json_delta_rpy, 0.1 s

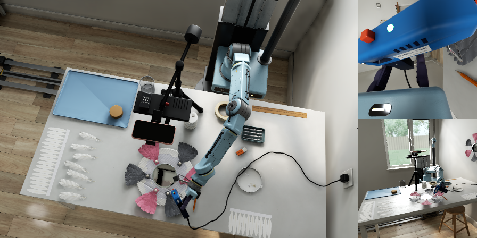R 923 -169 105, 88 -39 -28, -33 -6 -94, 50. Base. Camera 1151 -206 1617, -40 -3 -92, -18 98 4

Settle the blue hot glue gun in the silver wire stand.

{"arm": {"position": {"x": 0.1, "y": 0.0, "z": -8.3}, "grip": 0.63}}
